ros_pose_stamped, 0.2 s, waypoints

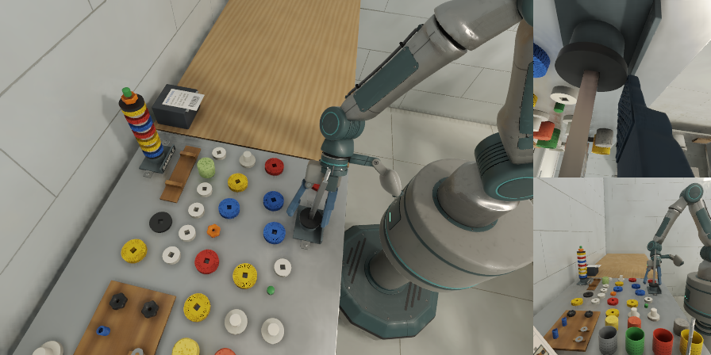R 369 238 54, -18 56 -81, -98 -19 9, 72. Camera 384 591 714, 21 -51 -83, -90 -44 4
pose: {position: {x: 0.3693, y: 0.2376, z: 0.0537}, orientation: {x: -0.725, y: 0.616, z: 0.261, w: 0.162}}
gripper: {position: 0.0725}

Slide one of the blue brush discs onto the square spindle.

pose: {position: {x: 0.3695, y: 0.2363, z: 0.0546}, orientation: {x: -0.725, y: 0.616, z: 0.262, w: 0.161}}
